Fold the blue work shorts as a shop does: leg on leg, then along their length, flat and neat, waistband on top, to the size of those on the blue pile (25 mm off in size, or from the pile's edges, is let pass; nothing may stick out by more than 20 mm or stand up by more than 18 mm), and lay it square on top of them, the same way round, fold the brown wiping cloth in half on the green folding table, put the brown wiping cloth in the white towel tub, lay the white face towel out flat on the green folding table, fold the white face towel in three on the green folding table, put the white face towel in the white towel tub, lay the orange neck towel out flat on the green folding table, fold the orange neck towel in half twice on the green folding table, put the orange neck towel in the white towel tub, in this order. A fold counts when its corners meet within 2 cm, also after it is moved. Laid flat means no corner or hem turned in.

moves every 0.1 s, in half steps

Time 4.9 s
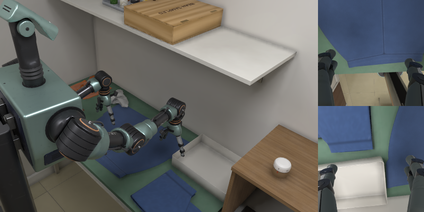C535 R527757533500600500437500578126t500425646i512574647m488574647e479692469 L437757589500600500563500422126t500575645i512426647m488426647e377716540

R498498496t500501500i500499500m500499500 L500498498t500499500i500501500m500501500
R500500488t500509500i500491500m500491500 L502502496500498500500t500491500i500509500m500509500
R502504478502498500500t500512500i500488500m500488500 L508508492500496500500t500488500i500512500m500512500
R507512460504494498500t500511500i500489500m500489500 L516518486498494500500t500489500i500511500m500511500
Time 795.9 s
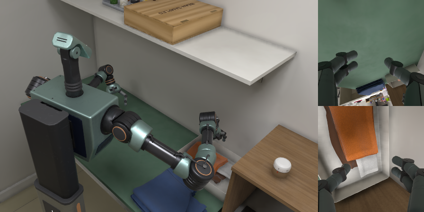C535 R583759540534590528569456558079t500452646i512548646m488548647e544713447 L450778644537586465591473531051t500534645i512467647m488466647e393742594

R492470512504502496500
R494474510504504496500
R494480506
R494484504
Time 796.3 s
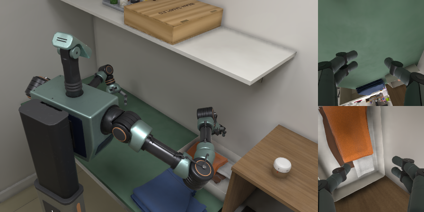C535 R582754543537588529569453556079t500452646i512548646m488548647e544715448 L450778644537586465591473531051t500534645i512467647m488466647e393742594

R496490502
hold
hold
hold
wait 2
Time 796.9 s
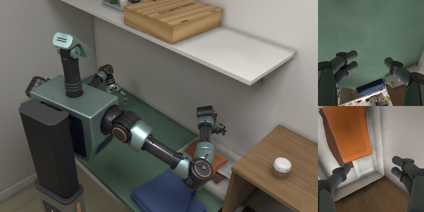C535 R582753543536588529569453556079t500452646i512548646m488548647e544716449 L450778644537586465591473531051t500534645i512467647m488466647e393742594

R498498496
hold
R496498496
hold
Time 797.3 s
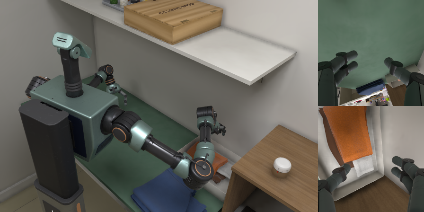C535 R582753543537588529569453556079t500452646i512548646m488548647e544715449 L450778644537586465591473531051t500534645i512467647m488466647e393742594

hold
hold
hold
hold
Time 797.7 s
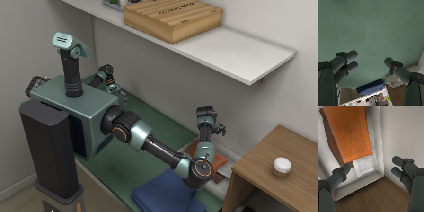C535 R582753543537588529569453556079t500452646i512548646m488548647e544715449 L450778644537586465591473531051t500534645i512467647m488466647e393742594

hold
hold
hold
hold
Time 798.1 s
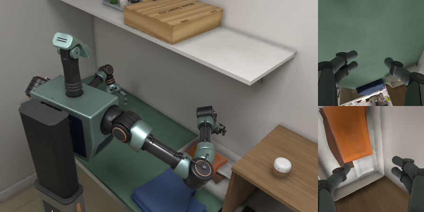C535 R582753543537588529569453556079t500452646i512548646m488548647e544715449 L450778644537586465591473531051t500534645i512467647m488466647e393742594

done
